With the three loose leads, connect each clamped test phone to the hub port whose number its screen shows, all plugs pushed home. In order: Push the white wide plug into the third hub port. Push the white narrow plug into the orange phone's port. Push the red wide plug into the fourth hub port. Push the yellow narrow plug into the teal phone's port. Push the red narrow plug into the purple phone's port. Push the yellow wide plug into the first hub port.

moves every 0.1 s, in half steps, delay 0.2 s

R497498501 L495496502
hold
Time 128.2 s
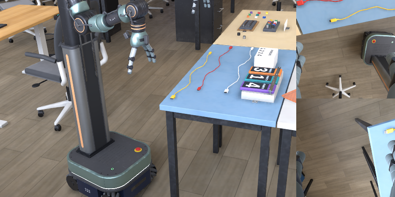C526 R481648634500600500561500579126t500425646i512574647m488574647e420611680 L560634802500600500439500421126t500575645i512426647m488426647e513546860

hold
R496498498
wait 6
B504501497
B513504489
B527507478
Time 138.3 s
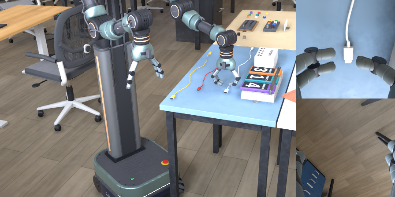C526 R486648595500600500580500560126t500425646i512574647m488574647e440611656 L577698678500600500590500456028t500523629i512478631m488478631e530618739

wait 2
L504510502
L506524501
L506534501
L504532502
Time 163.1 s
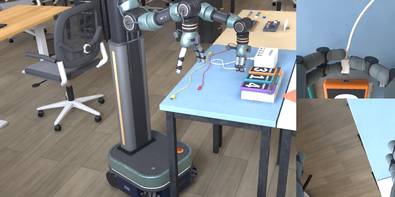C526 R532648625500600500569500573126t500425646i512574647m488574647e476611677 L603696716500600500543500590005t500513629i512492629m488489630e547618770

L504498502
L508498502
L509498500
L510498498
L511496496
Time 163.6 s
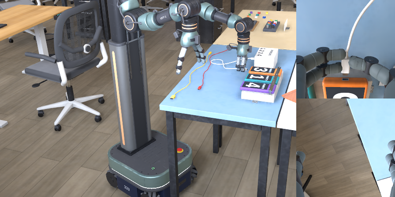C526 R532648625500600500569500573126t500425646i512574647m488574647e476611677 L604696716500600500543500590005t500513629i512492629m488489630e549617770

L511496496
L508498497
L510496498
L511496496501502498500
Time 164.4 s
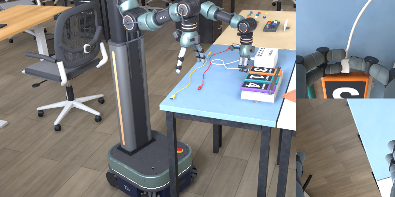C526 R531647625500600500569500573126t500425646i512574647m488574647e476611677 L607696715499600501544500590005t500513629i512492629m488489631e553615767

L522494491
L527492490
L529490489
L502500501500500500500
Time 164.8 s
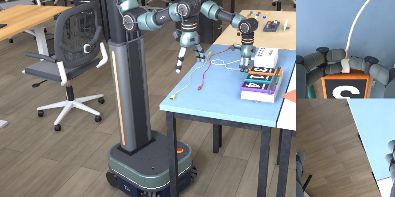C526 R531647625500600500569500573126t500425646i512574647m488574647e476611677 L608696714499600501544500590005t500513629i512492630m488489631e554614766

L501498503498500499500
hold
hold
hold
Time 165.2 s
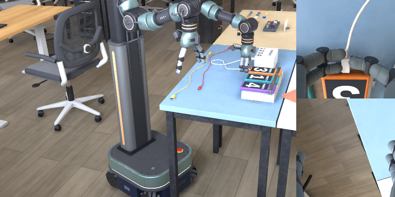C526 R532648624500600500569500573126t500425646i512574647m488574647e477611677 L608696714499600501543500590005t500513629i512492630m488489631e553615767

hold
L502494501499500497500
L501494503
hold
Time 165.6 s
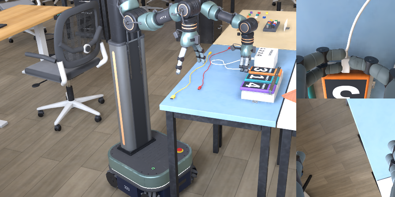C526 R532648625500600500569500573126t500425646i512574647m488574647e476611677 L608696714500600500544500590005t500513629i512492630m488489631e553615767

hold
hold
L498496504
L496496505
hold
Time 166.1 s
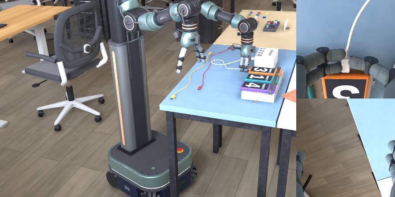C526 R532648625500600500569500573126t500425646i512574647m488574647e476612677 L608696714500600500543500590005t500513629i512492630m488489631e552615768

hold
hold
Lt500483489i500513493m500516491
Lt500489493i500507496m500510494
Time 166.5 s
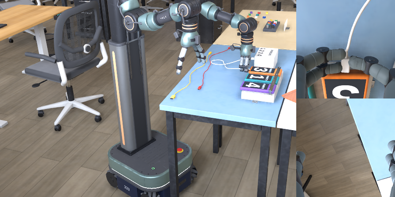C526 R532648625500600500569500573126t500425646i512574647m488574647e476612677 L608696715500600500544500590005t500513629i512492630m488489631e552615768

Lt500501498i500495499m500499498
Lt500510501i500487500m500491499
Lt500512501i500486501m500489499
Lm500490500
L497498501t500503500m500496501
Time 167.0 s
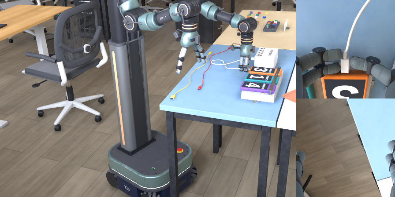C526 R532648625500600500569500573126t500425646i512574647m488574647e476612677 L608695715500600500544500590021t500520630i512482630m488482630e552616768

Li500499500
hold
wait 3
L496494503
L494480504
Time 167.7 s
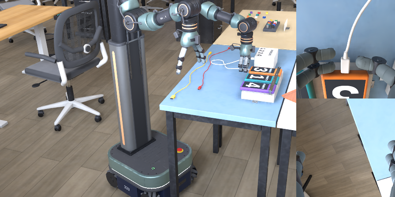C526 R532648625500600500569500573126t500425646i512574647m488574647e476611677 L608695715500600500544500590028t500523630i512478630m488478631e552616768

L488464507500496500500
L471456519500486500500
L454460540503474499500
L460474572504468500500
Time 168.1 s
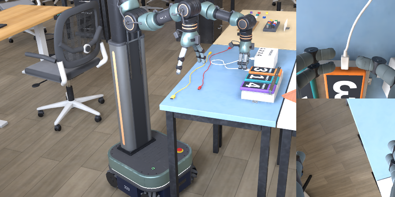C526 R532648625500600500569500573126t500425646i512574647m488574647e476611677 L605690716500600500540500592028t500523630i512478630m488478631e548618771

L476490597504468500500
L492500616504466500500
L501504615503466499500
L506504618503466499500
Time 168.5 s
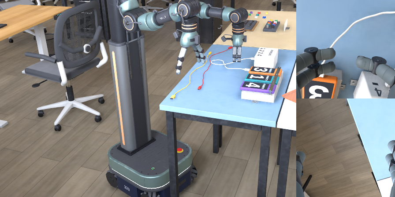C526 R532648625500600500569500573126t500425646i512574647m488574647e476611677 L599687737501600503515497599028t500523630i512478630m488478631e541622787

L507504616504468502500
L505504615504468502500
L505504615504466500500
L505504617504466500500
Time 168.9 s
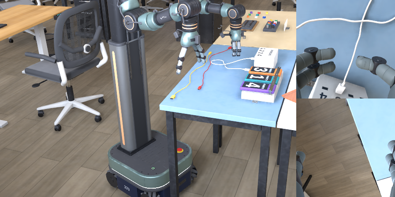C526 R532648625500600500569500573126t500425646i512574647m488574647e476611677 L601688758500600505494495600028t500523630i512478630m488478631e543620809

L507504616504466502500
L505504615502468501500
L505504615502468501500
L505504617504466502500
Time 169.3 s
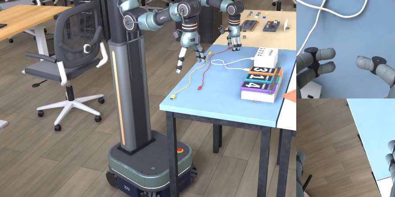C526 R532648625500600500569500573126t500425646i512574647m488574647e476611677 L602689781498600507471493595028t500523630i512478630m488478631e548610831

L506502613504466502500
L505504617504466502500
L506506613504468502500
L504512604504468502500
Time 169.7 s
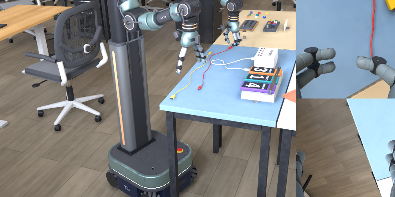C526 R532648625500600500569500573126t500425646i512574647m488574647e476611677 L604690806495600508449490585028t500523630i512478630m488478631e555594848

L505516593504468502500
L502526567502470501500
L500532538502476501500
L498524514502486501500
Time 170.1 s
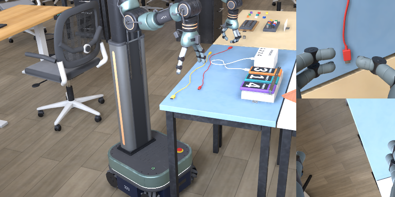C526 R532647625500600500569500573126t500425646i512574647m488574647e476611677 L605694824491599509432488572028t500523630i512478630m488478631e558586853

hold
hold
hold
hold
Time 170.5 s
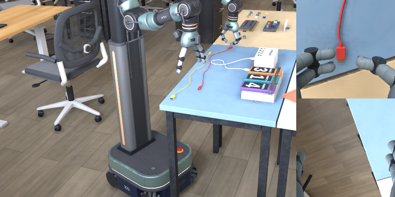C526 R532648625500600500569500573126t500425646i512574647m488574647e476611677 L605697826490599509427487567028t500523630i512478630m488478631e557589851

hold
L496496500
L495496497
hold
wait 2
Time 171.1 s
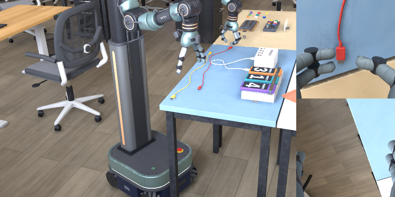C526 R532648625500600500569500573126t500425646i512574647m488574647e476611677 L605697826490599509427487567028t500523630i512478630m488478631e557589852

L500512500500498500500
L502524496
L501532494
L500532496
